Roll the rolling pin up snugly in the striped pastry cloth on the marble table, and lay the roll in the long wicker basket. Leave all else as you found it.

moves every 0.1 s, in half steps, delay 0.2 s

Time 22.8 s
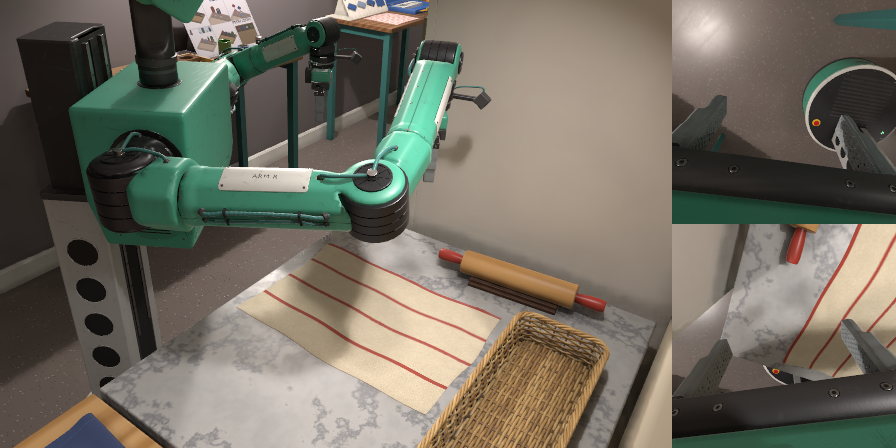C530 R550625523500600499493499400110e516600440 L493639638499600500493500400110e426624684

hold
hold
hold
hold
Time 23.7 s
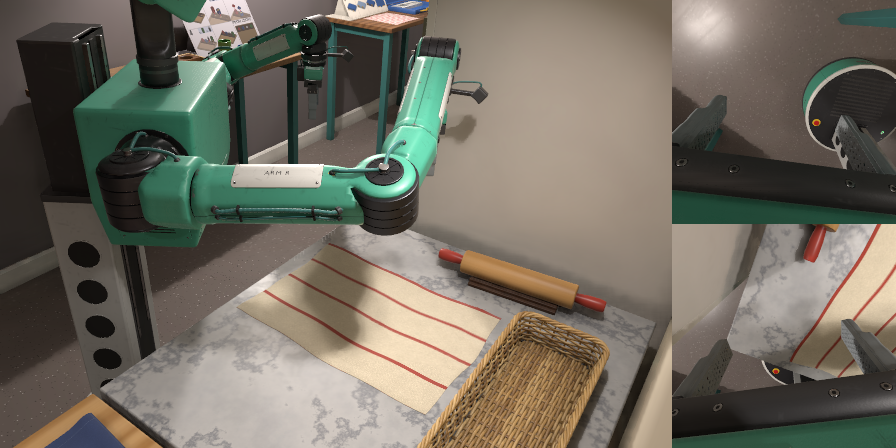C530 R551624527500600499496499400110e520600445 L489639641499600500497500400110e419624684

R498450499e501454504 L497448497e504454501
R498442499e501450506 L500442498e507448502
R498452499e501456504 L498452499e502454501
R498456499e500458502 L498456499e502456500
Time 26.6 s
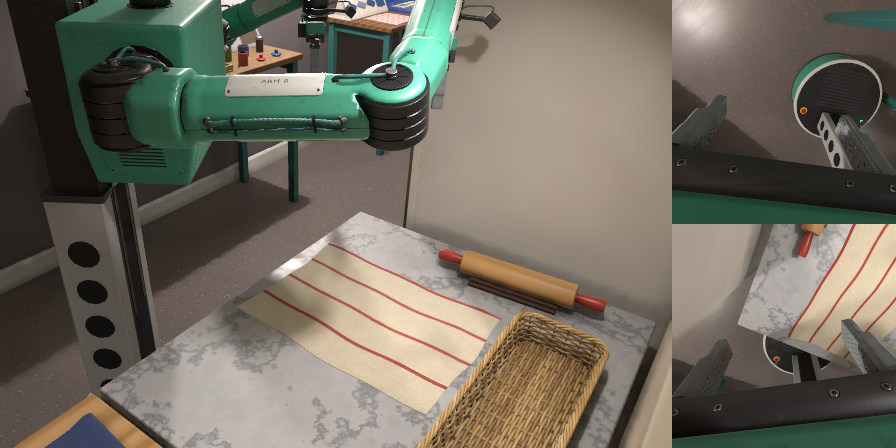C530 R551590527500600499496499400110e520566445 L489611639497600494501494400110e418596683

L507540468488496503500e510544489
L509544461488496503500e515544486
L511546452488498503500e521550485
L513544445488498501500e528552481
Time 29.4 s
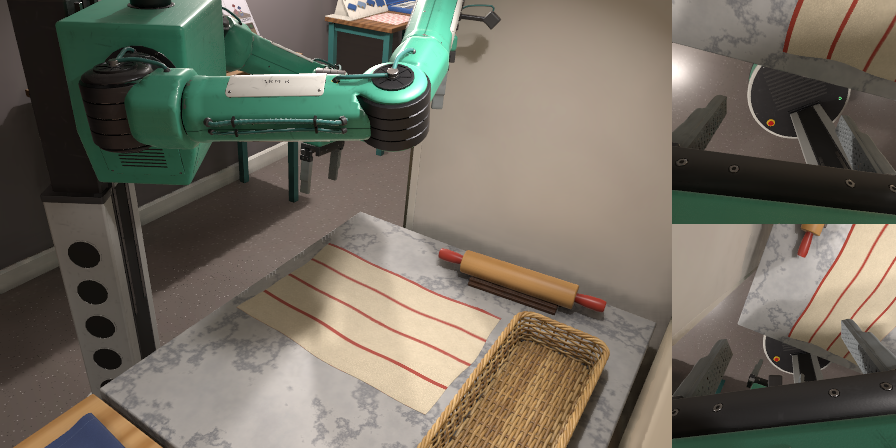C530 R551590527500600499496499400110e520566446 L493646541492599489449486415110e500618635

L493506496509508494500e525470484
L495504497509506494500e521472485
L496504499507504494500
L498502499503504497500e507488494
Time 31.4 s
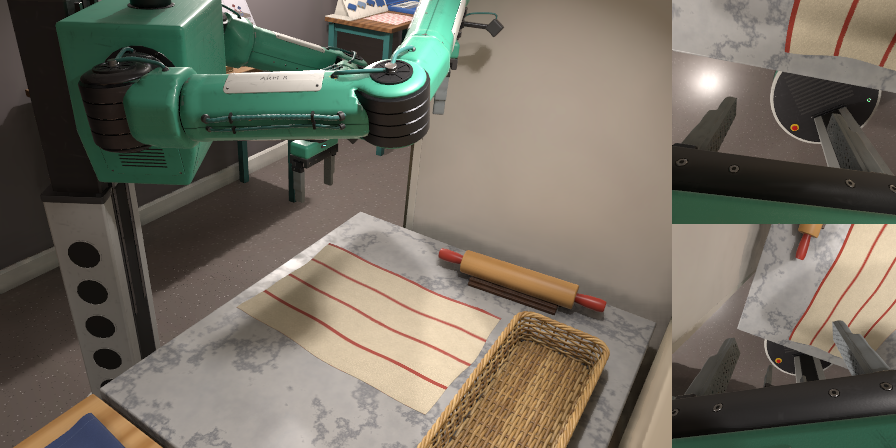C530 R553594525500600499492499400085e519563443 L491649539500600500440500420081e510607628

R540576463500520500500e500540482
R542578463500520500500e501546485
R542578463500522498500e499540486 L498498500
R540578461500522498500
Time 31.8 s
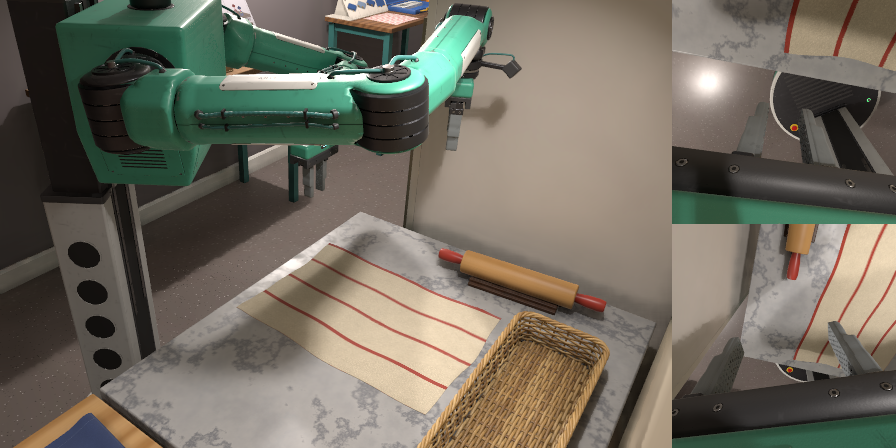C530 R562610518500600500478500402085e518565437 L491649538500600500440500420030e510607628

R540576463500520500500
R542576463502520500500
R542576463501520498500
R540572463500520498500
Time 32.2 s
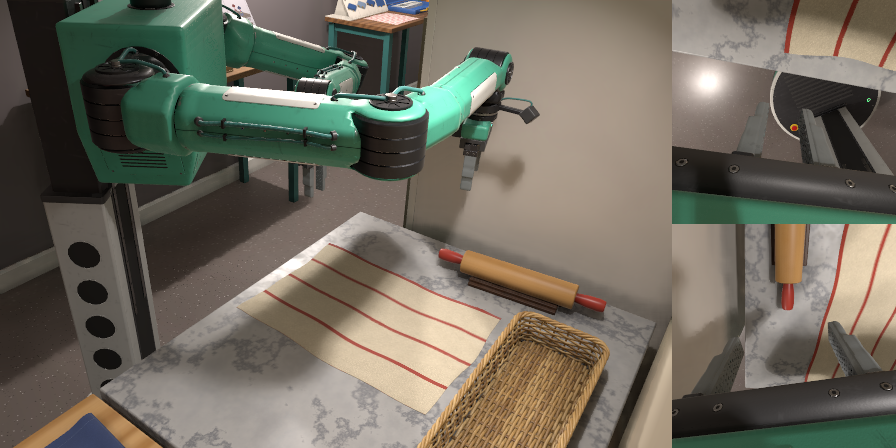C530 R572628509499600500463499407085e518573434 L491649539500600500440500420030e510607628

R536568469500518500500
R527554475500514500500
R518536481500510498500
R508516492
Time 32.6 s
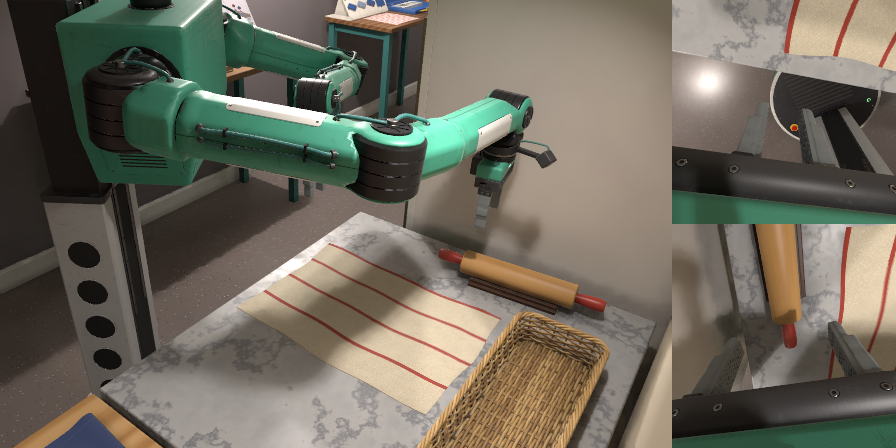C530 R581644502499600500450500414085e517582434 L491649538500600500440500420030e510607628

R501504498
hold
hold
hold
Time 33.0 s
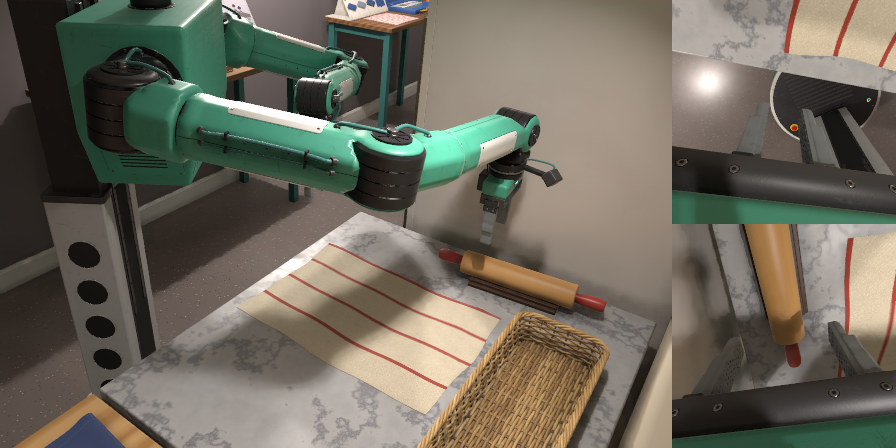C530 R584649499500600500446500416085e517584434 L491649539500600500440500420030e510607628

hold
R496496501
R496494501
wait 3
R514512488
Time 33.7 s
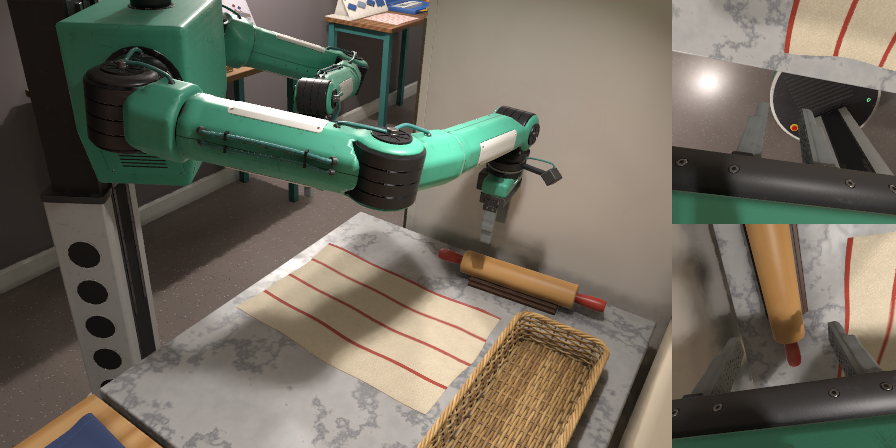C530 R583649499500600500446500416085e517584434 L491649539500600500440500420030e510607628

R532530478
R544544469
R549550465
R542554469
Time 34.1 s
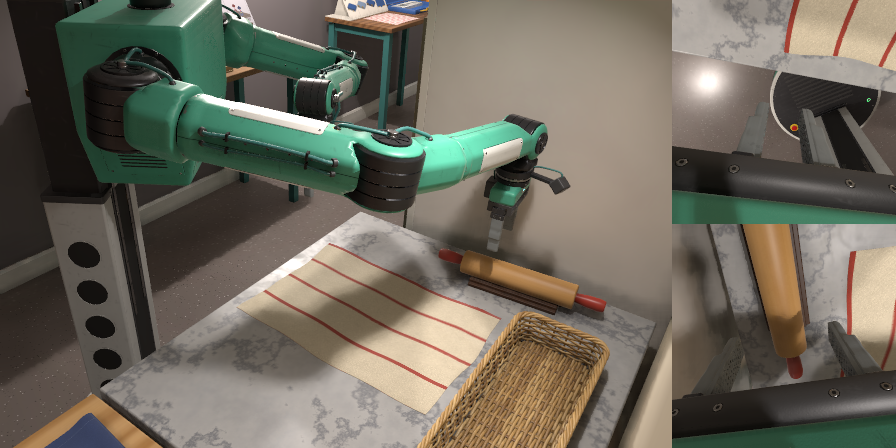C530 R588653496500600500446500416085e518586436 L491649538500600500440500420030e510607628

R532556478
R516552488
R505546495
R498540499
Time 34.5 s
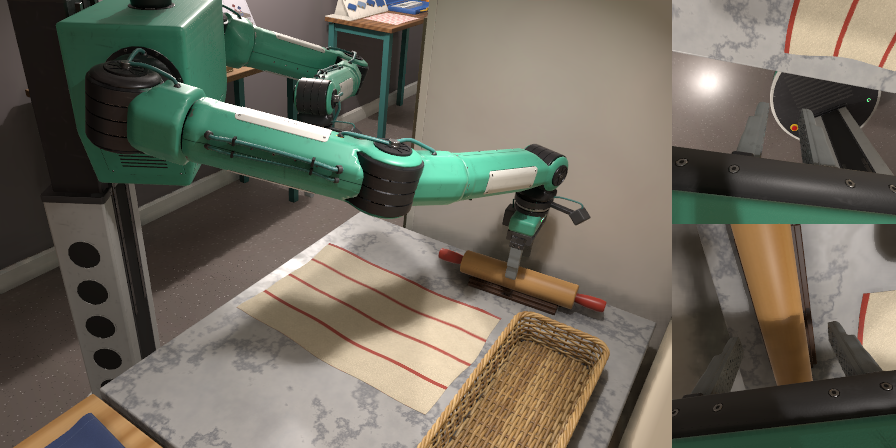C530 R597666490499600500446500416085e518592443 L491649539500600500440500420030e510607628

R498532499
R498520499
hold
hold
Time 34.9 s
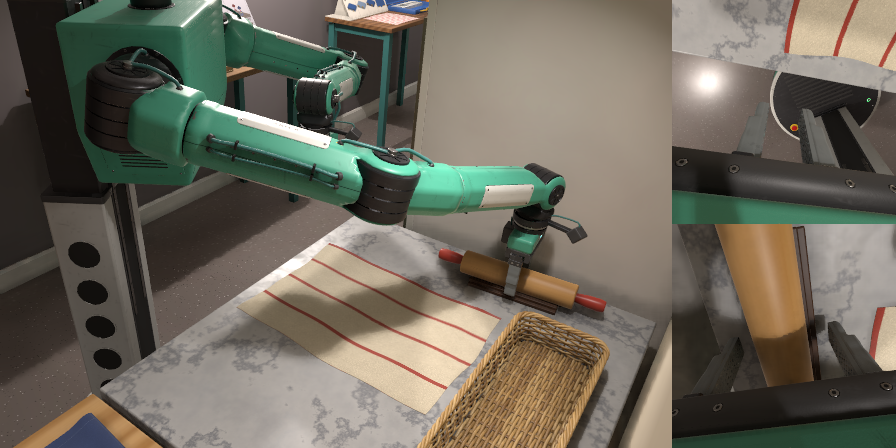C530 R597674490500600500446500416085e518597446 L491649539500600500440500420030e510607628

hold
R498496499500500500460
R498496500500500500460
R496498501500500500460
R496498501500500500460
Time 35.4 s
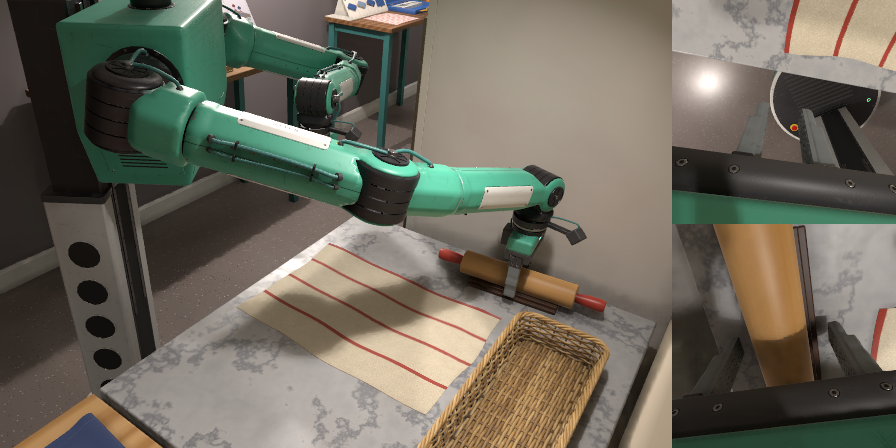C530 R597674490500600500446500416080e518597446 L491649539500600500440500420030e510607628

R496498499500500500490
R496498499500500500490
R498498499500500500490
hold
R496484499
R494460501
R480442503
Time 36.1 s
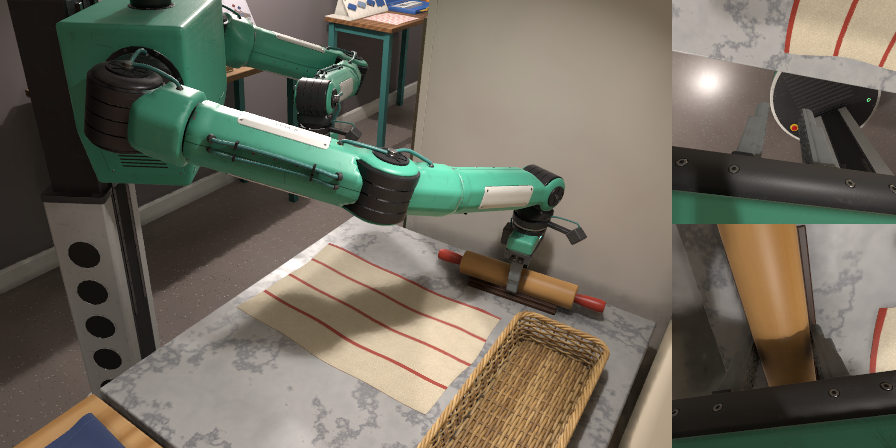C530 R597674490500600500446500416049e518597447 L491649539500600500440500420030e510607628

R451440504502502500500
R422456502
R402476501500504500500
R391492502
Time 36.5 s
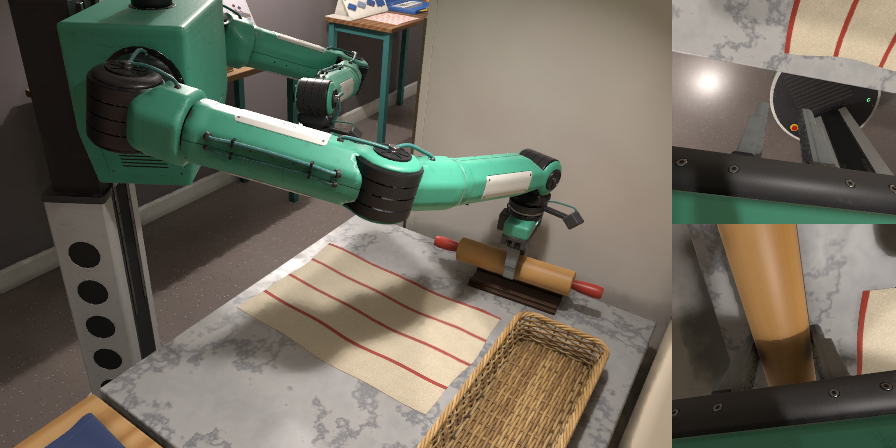C530 R593665491500600500445500416049e517592438 L491649539500600500440500420030e510607628

R387496503500504502500
R388496496
R393498483500504502500
R393502468
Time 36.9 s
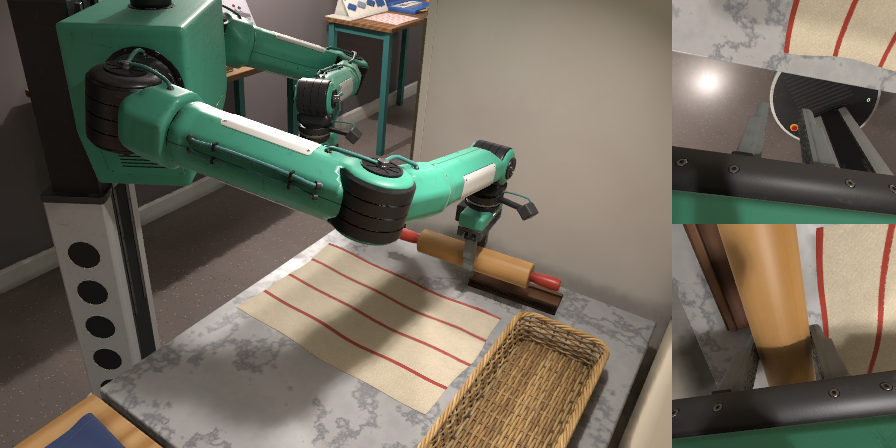C530 R570662492501600500443501418049e512590421 L491649538500600500440500420030e510607628

R395506460500502502500
R398508455500502502500
R400506452499504502500
R405510455
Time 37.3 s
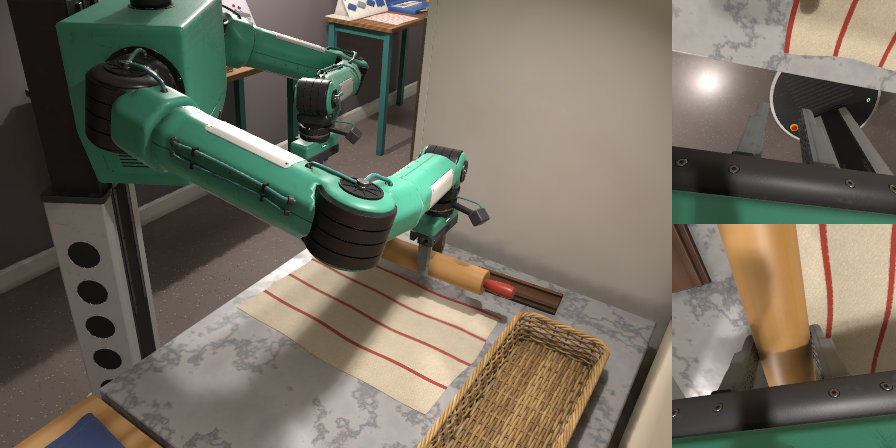C530 R548663486501600500442501419049e503591406 L491649538500600500440500420030e510607628

R412518460500502500500
R433526471
R466534486
R487540497
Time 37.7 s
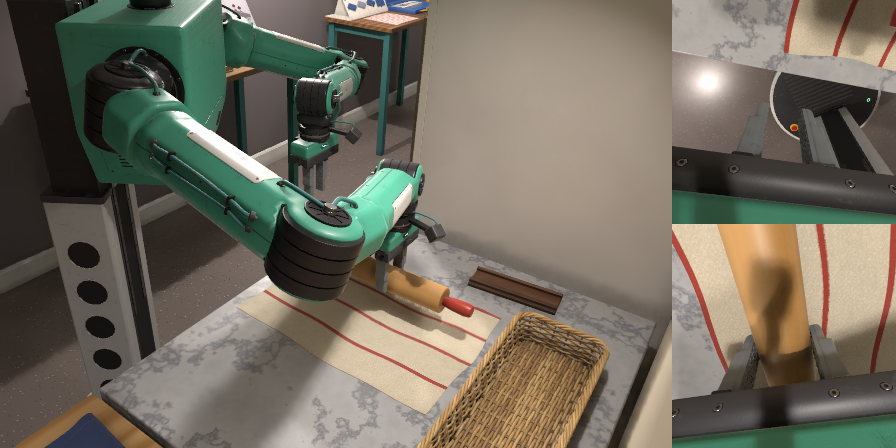C530 R528666476501600500440500420049e492592393 L491649538500600500440500420030e510607628

R498538500e504512509
R498524500
R496508501
hold
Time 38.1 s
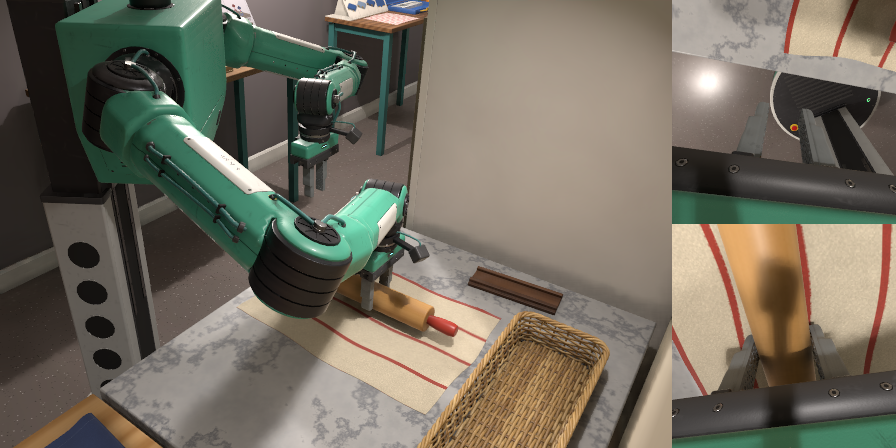C530 R524675474500600500440500420049e490595391 L491649538500600500440500420030e510607628

hold
hold
hold
R498500500500502500519
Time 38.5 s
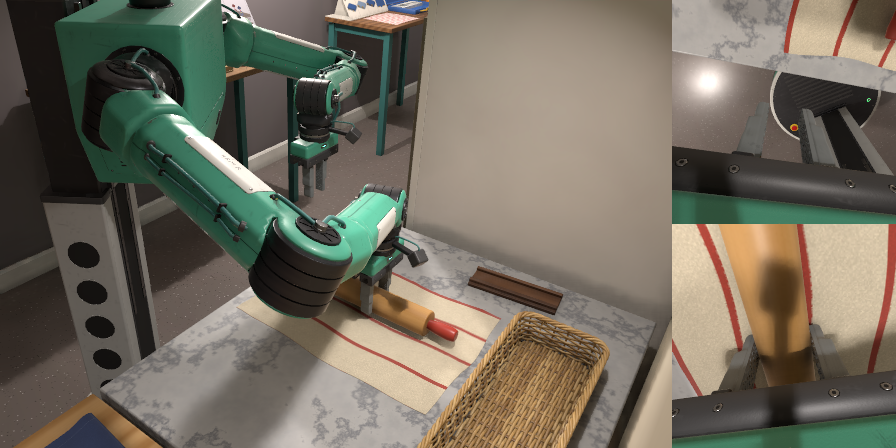C530 R524676474500600500440500420049e490595391 L491649538500600500440500420030e510607628

hold
hold
hold
R502486500 L500502498
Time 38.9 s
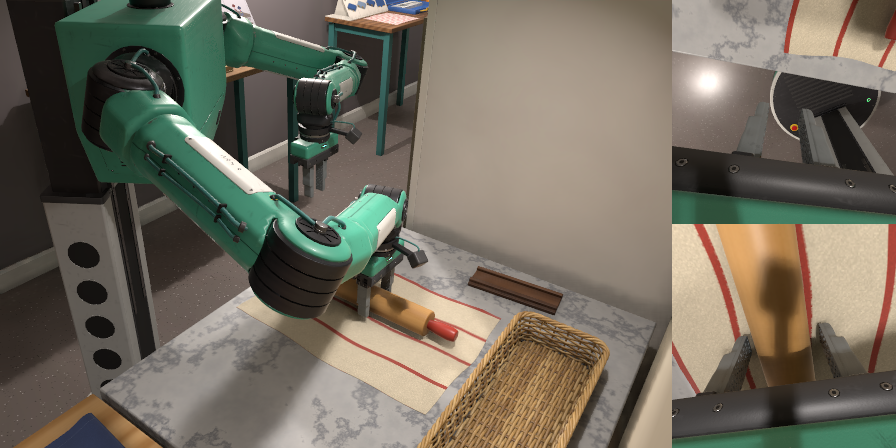C530 R523676474500600500439500421068e490596391 L491649538500600500440500420030e510607628

R509462494 L506510492
R518442489 L513520486
R530434487 L516528480
R549442488 L517530477
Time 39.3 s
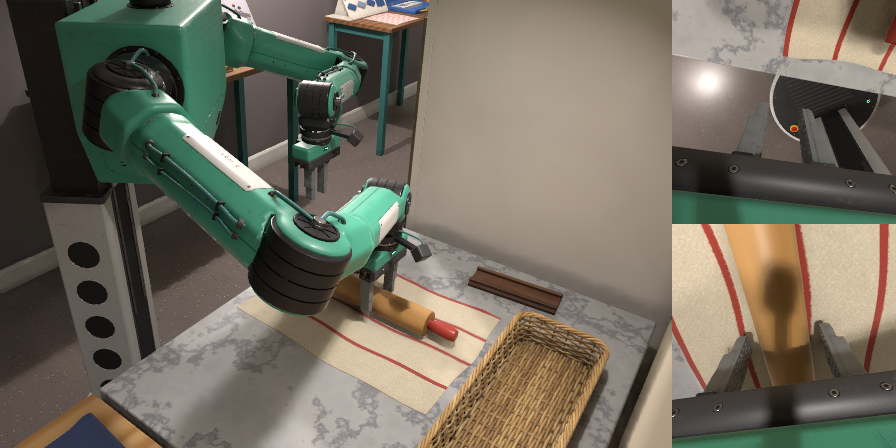C530 R525671473500600500439500421068e490594391 L493650537500600500440500420030e510608627

R576462492 L521532476500500498500
R596482495 L523534476
R602490496 L523534476
R602496498 L521534476
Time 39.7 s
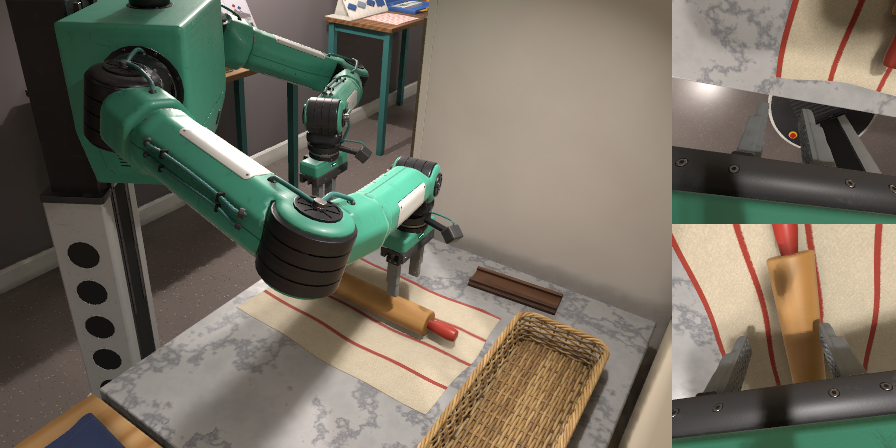C530 R539661471500600500439500421068e492588391 L497658532500600500440500420030e510611624

R598504497 L519532477
R592518496 L519530477
R583534494e538512555 L520528479500502498500
R569540496e531516550 L515524484
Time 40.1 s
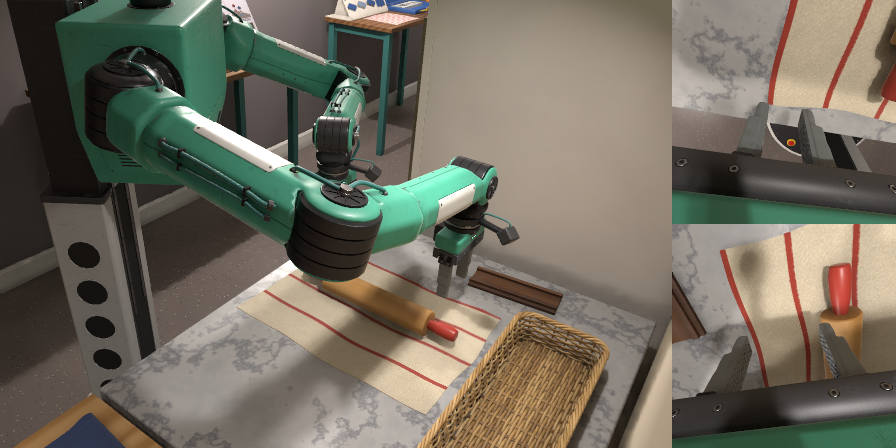C530 R561662469499600500439500421068e499589400 L502665526500600500440500420030e511614619

R550534496 L510516489
R531522499 L506510492500500500500
R512510499 L501504496
R502502500
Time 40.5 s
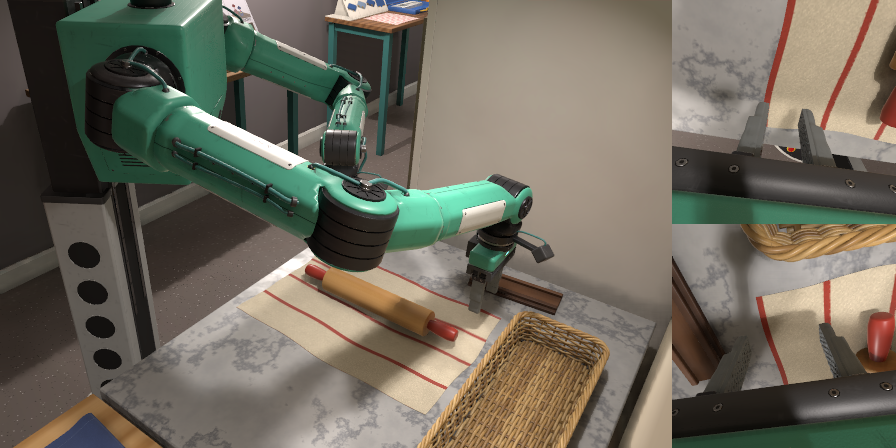C530 R575669468499600500439500421068e505592409 L505670523500600500439500420030e511616616

hold
hold
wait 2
R499498502 L499498502
hold
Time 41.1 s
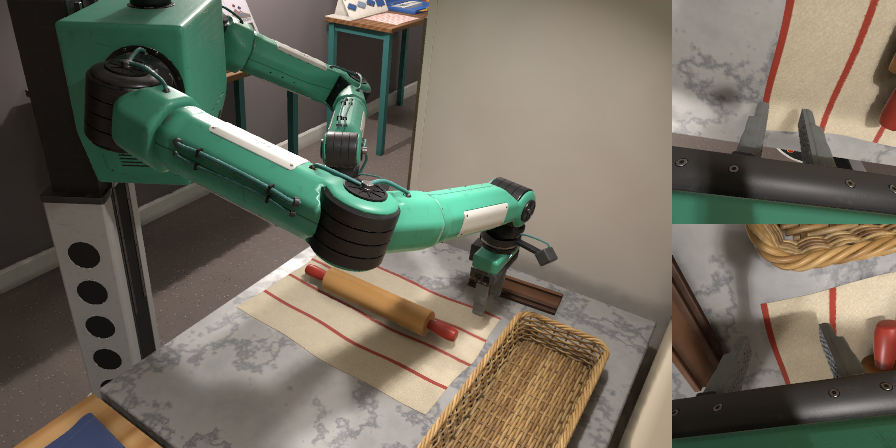C530 R576670468500600500439500421068e506592411 L505671523500600500439500420030e511617615

L499498502
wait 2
R498516500500500500462 L501516504
R499534502 L501534506
R499536502 L501538506
R499528502 L501530504
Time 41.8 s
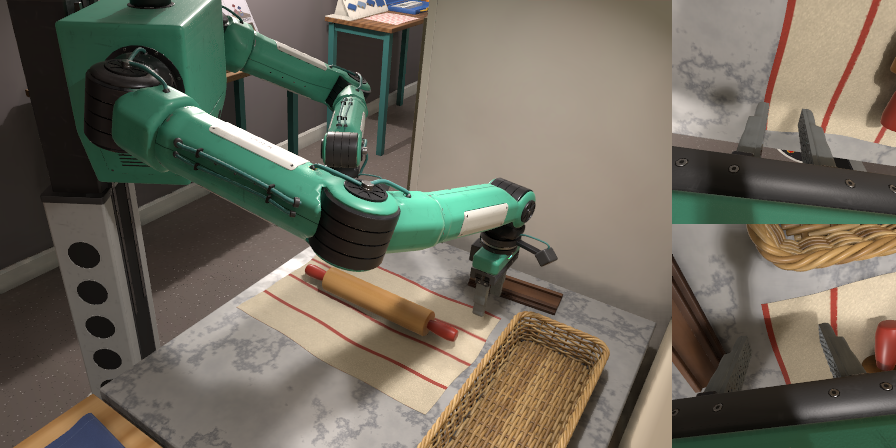C530 R576672468500600500439500421058e506593411 L506672523500600500440500420030e510617615

R498524500 L499524502
R498520500 L498520500
R498510499 L498514500
hold
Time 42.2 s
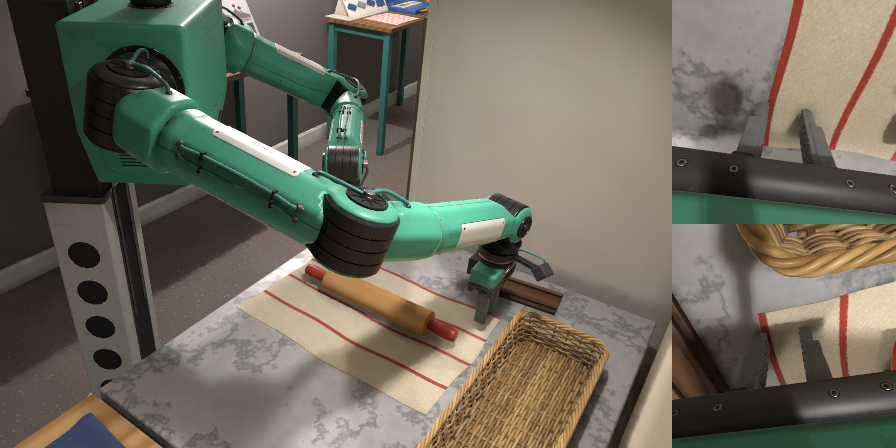C530 R576679469500600500439500421030e506597413 L506679524500600500440500420030e509620616

hold
R495506495500500500490 L496508499502500500490
R492502492500500500490 L493504496502500500490
R491502490500500502490 L489502490502500500490
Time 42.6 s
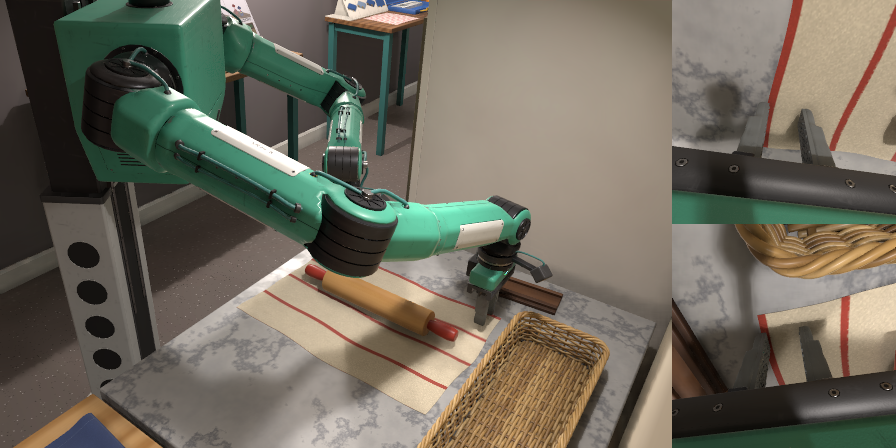C530 R576679469500600500439500421030e506597413 L506679523500600500439499420030e508620616

R489502488500500502490 L489502488501500498490
R489502488500500500492 L489504490500500498491
R489502490500500500495 L492504492500500500495
L493504496500500500495e504498493
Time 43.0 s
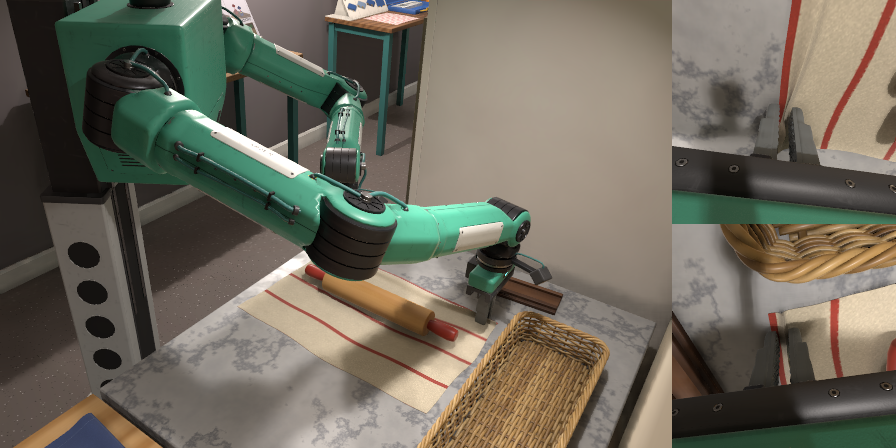C530 R575679467500600500439500421010e505597411 L505679522500600500439500420009e509621614

hold
hold
hold
hold
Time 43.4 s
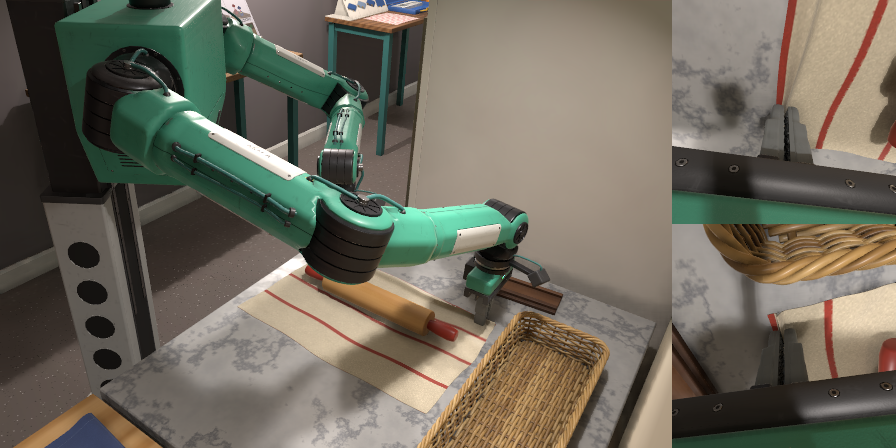C530 R574679466500600501439501421003e504597410 L504679521501600500440501420003e510621613

hold
R493480489 L490480494
R487458481 L482458486
R483444473 L476446477
R478444468 L468448471
R472446462 L466450461
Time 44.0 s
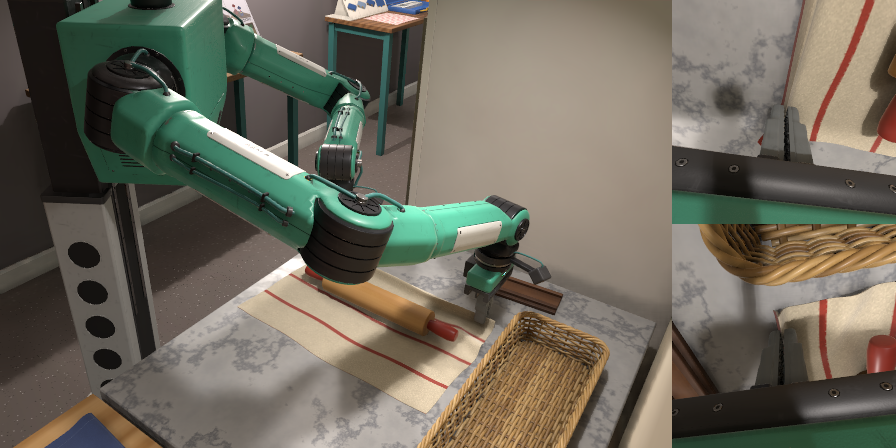C530 R573675464500600500439500421002e503595407 L503675519501600500440500420003e511620611

R467454457 L462456456
R463466451 L460466452
R461476448 L459478450
R461488448 L459490450e505502437
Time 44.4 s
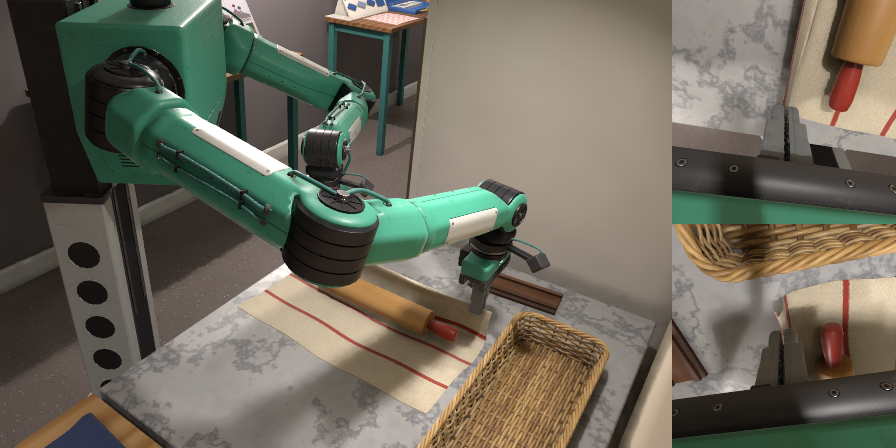C530 R567665456500600501439501421002e497589397 L496664511501600500439501420003e514618602

R463500451 L460502454
R465510457498500500500 L463512458
R468518462 L466520463
R473524463 L471526466
